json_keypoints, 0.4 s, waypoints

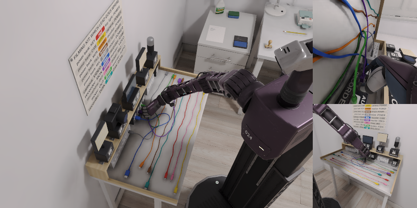R 249 -587 823, 54 -63 -56, 77 64 1, 16, tips 13 20 104, 13 60 105, 6 36 57, -8 34 50, -18 34 45. Base. Camera 661 236 2048, -32 -53 -78, -85 52 0
{"arm": {"points": [184.7, -510.8, 889.6, 235.2, -598.5, 822.5, 262.9, -575.4, 823.0], "thumb": [13.4, 19.6, 103.9], "index": [12.7, 60.5, 105.1], "middle": [5.9, 36.2, 57.4], "ring": [-8.4, 34.5, 49.7], "little": [-18.3, 34.0, 45.3]}, "base": [0.0, 0.0, 0.000]}

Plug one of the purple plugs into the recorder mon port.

{"arm": {"points": [183.0, -508.9, 889.0, 234.5, -596.6, 822.9, 261.3, -574.2, 823.2], "thumb": [13.0, 19.7, 104.5], "index": [13.0, 59.0, 105.6], "middle": [5.6, 36.6, 61.9], "ring": [-8.6, 33.8, 52.7], "little": [-18.3, 34.0, 48.3]}, "base": [-0.1, -0.1, 0.000]}
